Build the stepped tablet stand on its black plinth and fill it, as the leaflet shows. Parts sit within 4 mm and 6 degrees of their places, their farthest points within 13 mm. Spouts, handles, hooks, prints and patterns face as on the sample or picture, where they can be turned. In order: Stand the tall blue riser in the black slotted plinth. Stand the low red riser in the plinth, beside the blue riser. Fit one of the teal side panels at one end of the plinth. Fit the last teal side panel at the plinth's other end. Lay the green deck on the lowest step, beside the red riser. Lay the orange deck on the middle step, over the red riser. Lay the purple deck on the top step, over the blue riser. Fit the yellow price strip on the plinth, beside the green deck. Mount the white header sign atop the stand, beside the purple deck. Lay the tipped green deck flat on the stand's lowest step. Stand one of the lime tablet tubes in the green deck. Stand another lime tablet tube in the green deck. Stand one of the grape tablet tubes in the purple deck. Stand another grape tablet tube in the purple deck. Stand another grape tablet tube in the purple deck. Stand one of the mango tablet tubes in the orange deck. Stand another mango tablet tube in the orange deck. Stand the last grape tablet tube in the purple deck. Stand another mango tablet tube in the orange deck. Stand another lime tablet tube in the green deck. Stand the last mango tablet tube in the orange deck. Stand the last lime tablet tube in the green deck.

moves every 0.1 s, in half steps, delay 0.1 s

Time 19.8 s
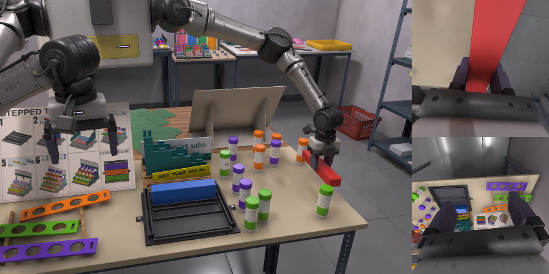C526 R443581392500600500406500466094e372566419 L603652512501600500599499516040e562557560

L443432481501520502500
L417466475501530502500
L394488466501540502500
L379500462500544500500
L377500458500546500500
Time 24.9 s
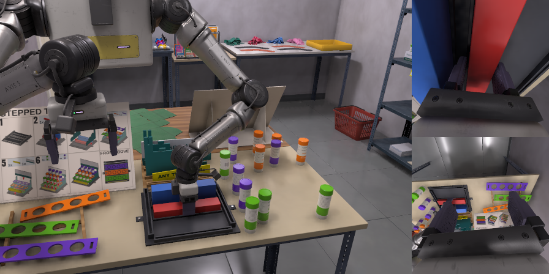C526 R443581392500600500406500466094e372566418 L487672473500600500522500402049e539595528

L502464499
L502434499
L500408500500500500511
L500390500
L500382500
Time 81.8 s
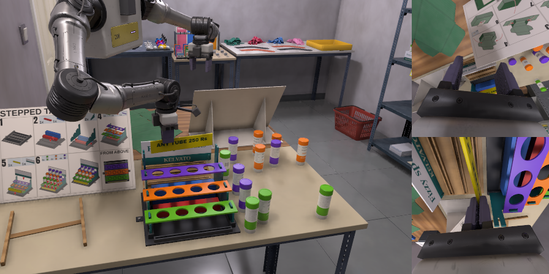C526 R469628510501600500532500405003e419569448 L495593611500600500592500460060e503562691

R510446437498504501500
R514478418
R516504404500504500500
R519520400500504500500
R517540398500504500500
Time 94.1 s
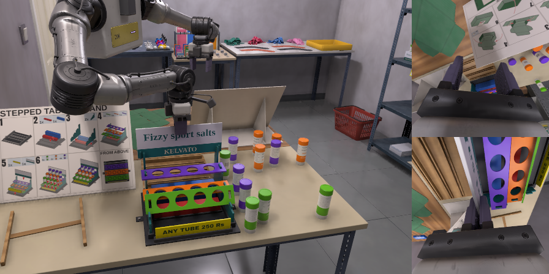C526 R480619502500600500522500402004e421564446 L495593611500600500592500460060e503562691

R500510500
R502506499
hold
R500504500
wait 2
R500500500
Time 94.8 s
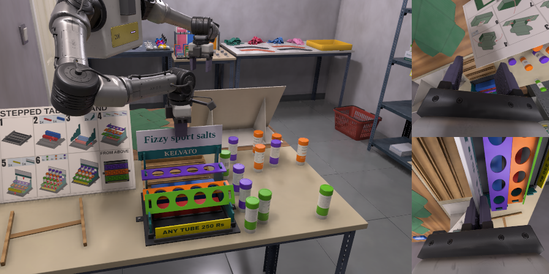C526 R481620502500600500522500402004e421565447 L495593611500600500592500460060e503562691

hold
hold
hold
R500500500500500500513
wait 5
R500496500
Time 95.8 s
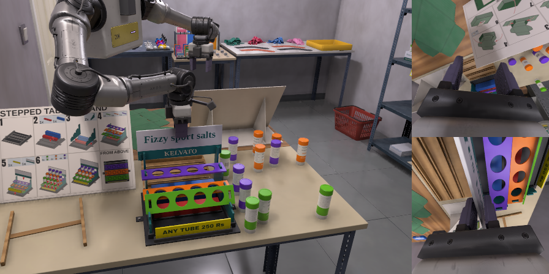C526 R481620502500600500522500402017e421565447 L495593611500600500592500460060e503562691

R500486500
R500468500500500500533
R500442500
R500422500
R500412500
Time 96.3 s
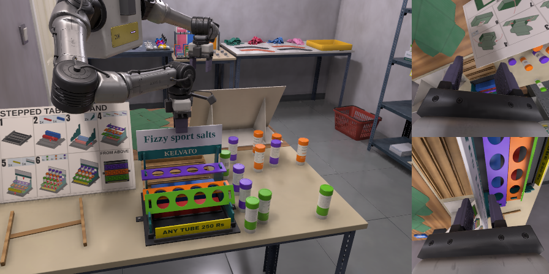C526 R480613502500600500522500402035e422562446 L495593611500600500592500460060e503562691

R500420500
R500444500
R500468500
hold
hold
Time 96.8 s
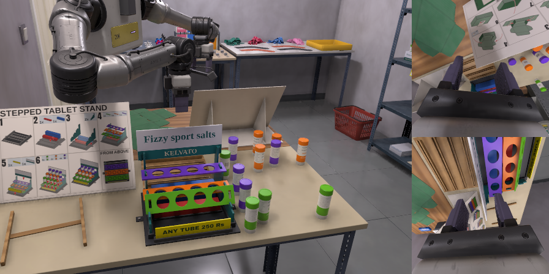C526 R481596502500600500522500402050e423556444 L495593611500600500592500460060e503562691

hold
hold
hold
B502495500
B507487500
R499498496 B514476500
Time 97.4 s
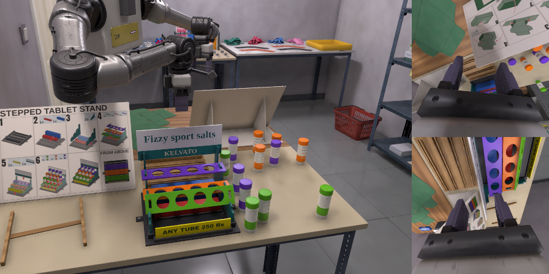C526 R481596501500600500522500402050e423556443 L495593610500600500592500460060e503562690

B519465500
B524455500
B528449500
B531445501
B532443501
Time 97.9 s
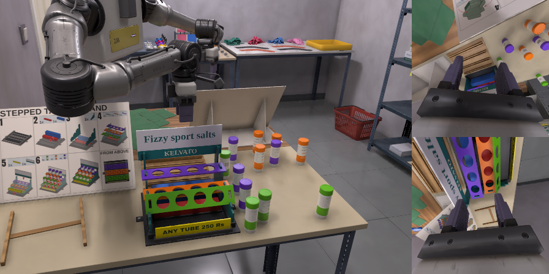C526 R486596477500600500522500402050e428556422 L501593585500600500592500460060e507562669

B531443500
B530446500
B528451500
B523458500
B518467500
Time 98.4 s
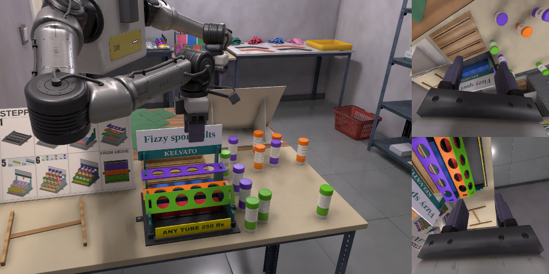C526 R494595445500600500522500402050e436556389 L508593553500600500592500460060e515562636

B513477500
B506488500
hold
hold
hold
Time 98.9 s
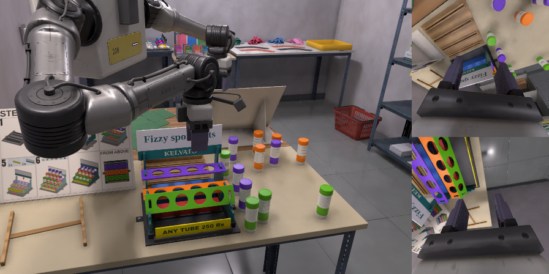C526 R495596436500600500522500402050e438556377 L510593544500600500592500460060e517562624

hold
hold
hold
hold
hold
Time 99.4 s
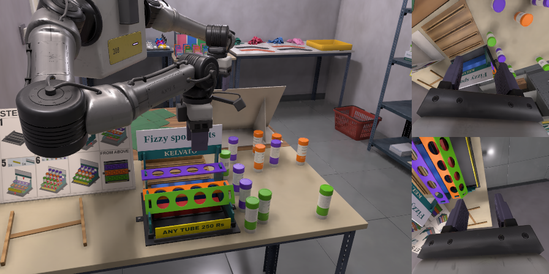C526 R495596436500600500522500402050e438556378 L510593545500600500592500460060e517562625

R497512507
R497526517497500499500
R494550533492500498500
R493570546491500497500
R489590558489500498500
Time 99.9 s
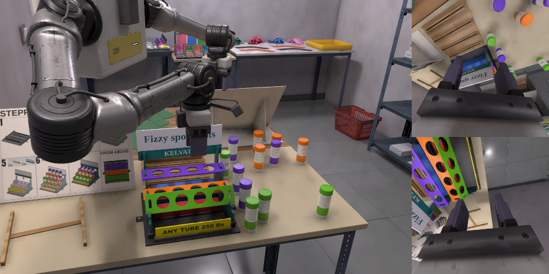C526 R494603441501600496522496403050e440559380 L510593544500600500592500460060e517562625

R488596564488500496500
R488600567486500497500
R488598564486500497500
R489592558488500496500
R490580553491500497500e522550550
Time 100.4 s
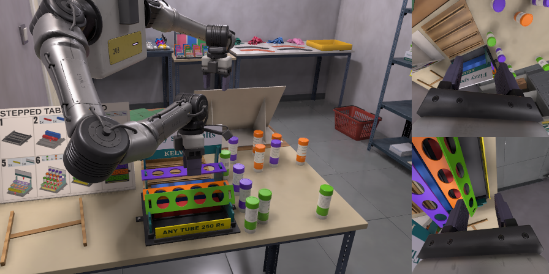C526 R491629457503599485522484404050e448577392 L510593545500600500592500460060e517562624

R493558539493500497500
R496536522496500498500
R498516508497500499500
hold
hold
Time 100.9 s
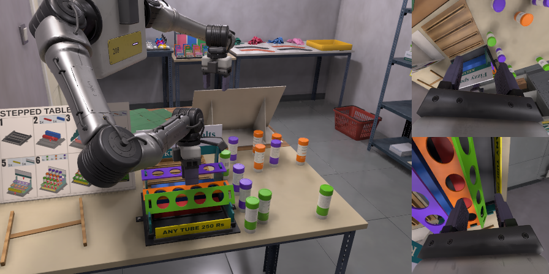C526 R490640464504598479521479405050e452586401 L510593544500600500592500460060e517562624

R500500500
hold
R500510500
R502520496
R504528495
R503532493
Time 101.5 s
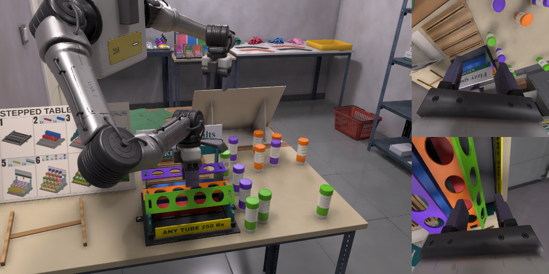C526 R490642464504598480521479405050e452586401 L510593544500600500592500460060e517562625

R503532493
R501528494
R499524496
R501518497
R501510497
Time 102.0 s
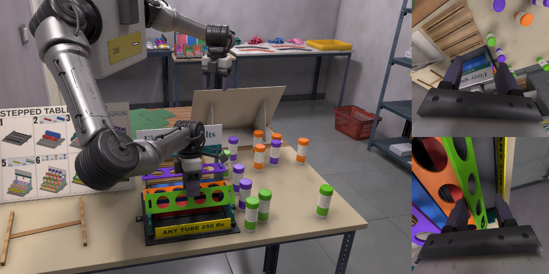C526 R491650463504598480521479405050e450588402 L510593544500600500592500460060e517562625

hold
hold
R500500500500500500460
R500500500500500500460
R500500500500500500460
R500500500500500500460
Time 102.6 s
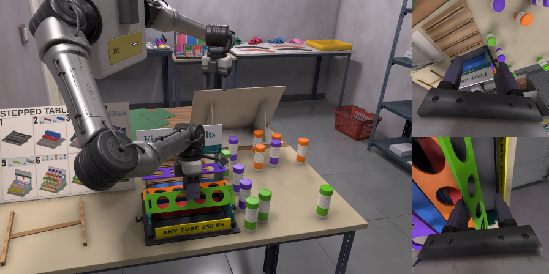C526 R491651462504598480521479405044e449589402 L510593544500600500592500460060e517562625

R500500500500500500461
hold
hold
hold
hold
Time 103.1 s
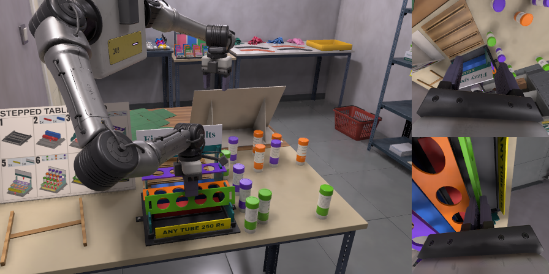C526 R491651462504598480521479405005e449589402 L510593544500600500592500460060e517562625

hold
R500498500
R502488499506500501500
R502476499513500501500
R501474494522500504500
R500480490530500508500
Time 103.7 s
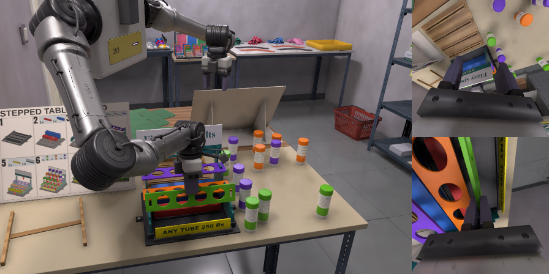C526 R491648462504599486522485403005e449588400 L510593544500600500592500460060e517562625

R502488489535500508500
R502494489536500507500
R502498489537500508500
R501500487537500508500
R501502487535500508500e477482477
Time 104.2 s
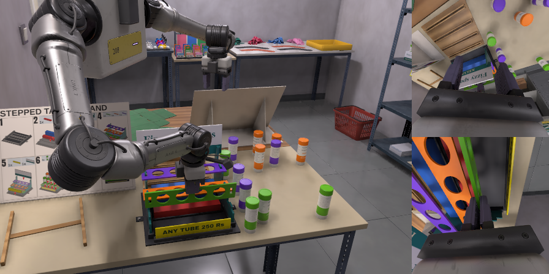C526 R491646459496598518522518404005e441583392 L510593544500600500592500460060e517562625

R502502489535500508500
R503504491535500508500
R500506490536500507500
R500508490536500507500
R500508490535500508500
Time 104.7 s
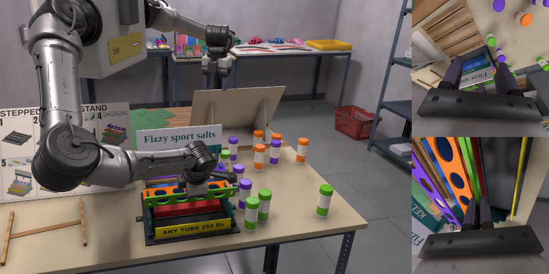C526 R492647456489587548519549415005e435580388 L510593545500600500592500460060e517562625

R502510492535500508500
R502510492535500508500
R500510493536500509500
R501512494536500509500
R501512494536500507500
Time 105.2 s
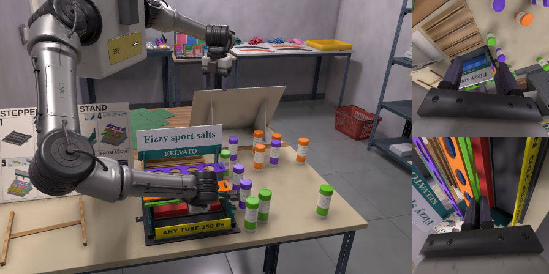C526 R492650454483566573514575436005e432584390 L510593544500600500592500460060e517562625

R499514496536500507500
R499514496535500508500
R501516497535500508500
R501516497535500508500
R499516498535500508500
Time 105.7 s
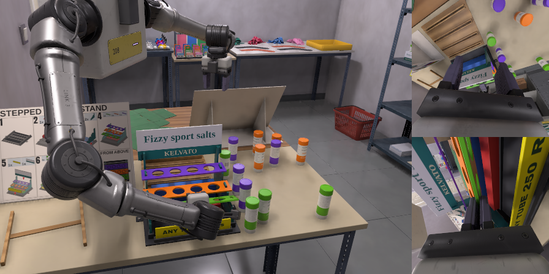C526 R492653453479538590508593463005e433592397 L510593544500600500592500460060e517562624

R499514498529500507500
R498510501521500505500
R500504500511500502500
R500502500
hold
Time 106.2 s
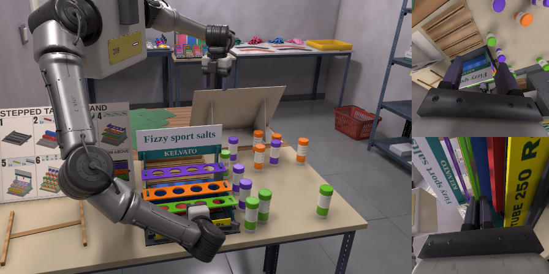C526 R492656453478518596504598483005e436598405 L510593545500600500592500460060e517562624

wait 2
R502502499
R502506499
R502508499
R500510500
R500510500
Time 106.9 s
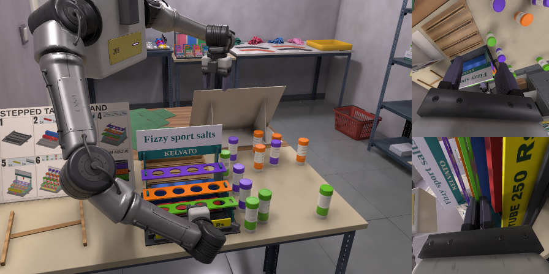C526 R492657452478518596504598482005e437599406 L510593544500600500592500460060e517562624

R500510500
R500510500
R500510500
hold
hold
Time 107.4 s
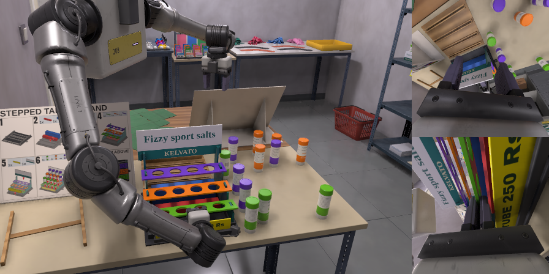C526 R492660452478518596504598482005e438600408 L510593544500600500592500460060e517562624

hold
R500500500500500500510
R500500500500500500508
hold
hold
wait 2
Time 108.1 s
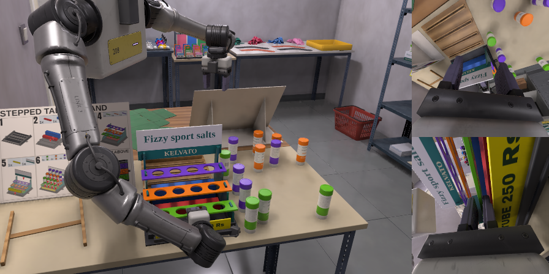C526 R492660452478518596504598482014e439600408 L510593544500600500592500460060e517562624

hold
R500498500
R502498496
R504498488
R505496479
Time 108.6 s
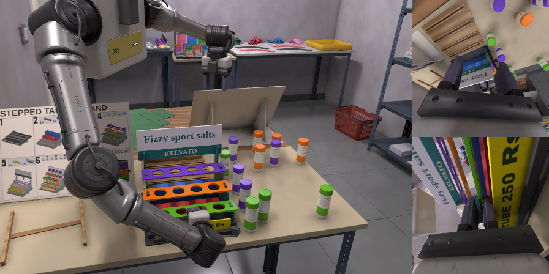C526 R492660452478518596504598482013e438600408 L510593545500600500592500460060e517562625

R506496474
R507488471e509486489
R505476472
R505466475497500499500
R503466483494500499500
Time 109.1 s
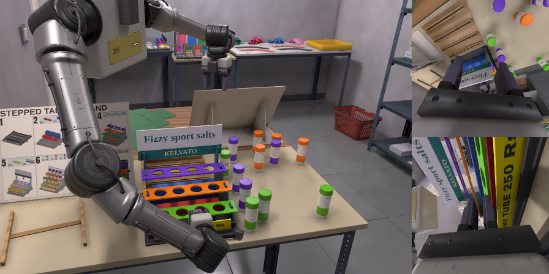C526 R494656445478518596504598482013e440597406 L510593544500600500592500460060e517562625

R503468491488500496500
R501472494474500494500
R499474496463500492540
R499472496454500490540
R502468496449500489540
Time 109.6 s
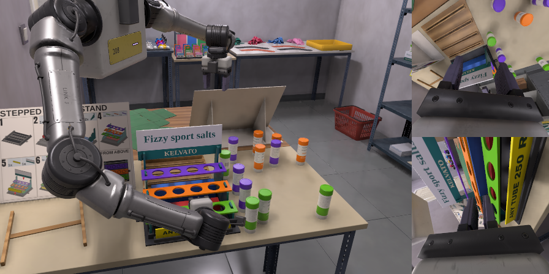C526 R494648443480540589509592461013e434590395 L510593544500600500592500460060e517562625

R502466496448500487540e486438451
R501466494448500487540
R502466492449500489536
R502466492449500489500
R502464492449500489500
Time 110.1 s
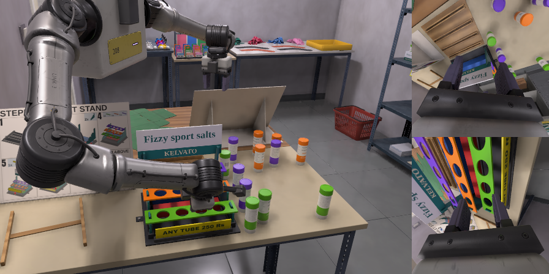C526 R494639441486579560518561423047e430575384 L510593544500600500592500460060e517562625

R502464492447500490500
R503462491446500489500
R503462491449500489500
R502464492453500488500
R503472493463500492500
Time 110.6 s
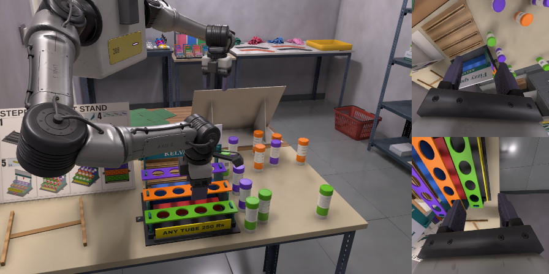C526 R495629439496598517522517404060e434567381 L510593544500600500592500460060e517562625

R502482496474500494500
R509494499485498496500
R522504507495492496500
R549520518501482494500
R576534530503472493500
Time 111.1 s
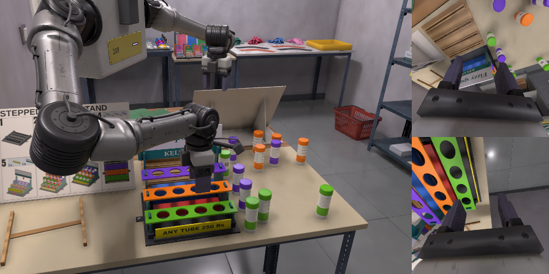C526 R498627439502600500526500403060e439567382 L510593544500600500592500460060e517562624

R600544540503464491500
R613548544506458488500
R614550546508456487500e577522559
R609546542508458487500
R590538535505466489500
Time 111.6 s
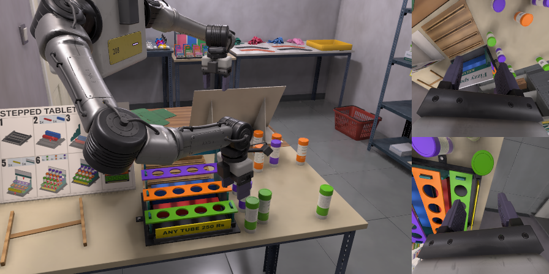C526 R525639450509599507558500418060e457574395 L510593544500600500592500460060e517562624

R561526526504478492500
R533514513502488496500
hold
hold
R500500500502500499500
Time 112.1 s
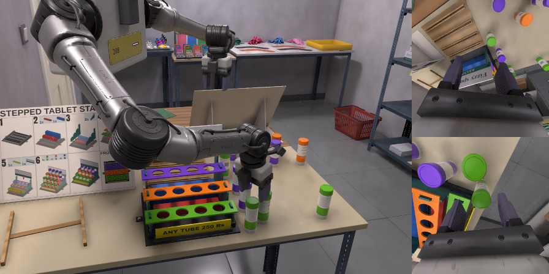C526 R537644454512599511569500428060e466577404 L510593544500600500592500460060e517562624

hold
hold
R500510500500500500492
R500520500500502500500
R498536501
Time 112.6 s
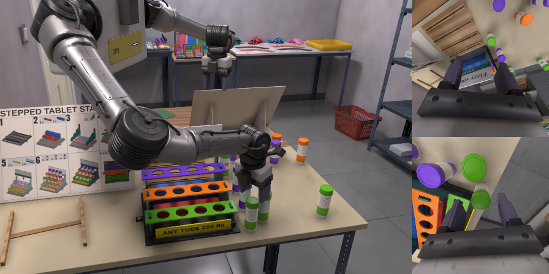C526 R537645454512599512569500428060e466577404 L510593544500600500592500460060e517562625

R498544501
R497540499
R499526498500500500481
R502514499
hold
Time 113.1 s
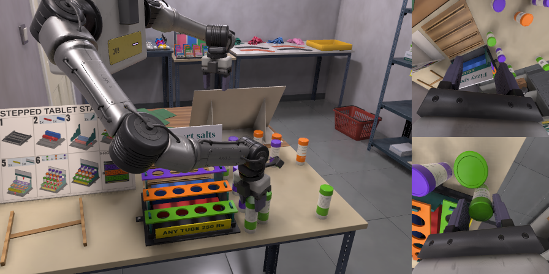C526 R537654454512599512569500427041e466581408 L510593544500600500592500460060e517562625

hold
R498500501
R498488501500500500493
R498470501500500500504
R499436498500504500500
R494410499500510500500e499460467
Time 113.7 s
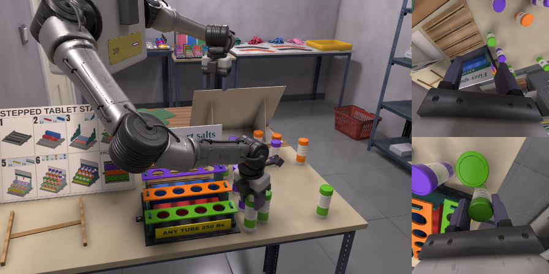C526 R536651455512599512569500427040e466580407 L510593545500600500592500460060e517562625

R486406497500520500500
R476422500500528500500
R462454502500542500500
R454478500500556500500
R446492499501566502500
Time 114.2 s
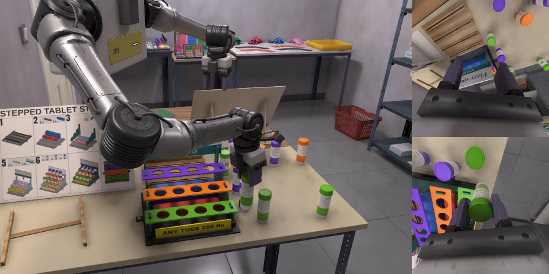C526 R531632454515598509551500414040e462573399 L510593544500600500592500460060e517562625

R441494499501568502500
R441496499500570500500
R441496499500570500500e467518491
R441494499500572500500e468516493
R440492498500572500500
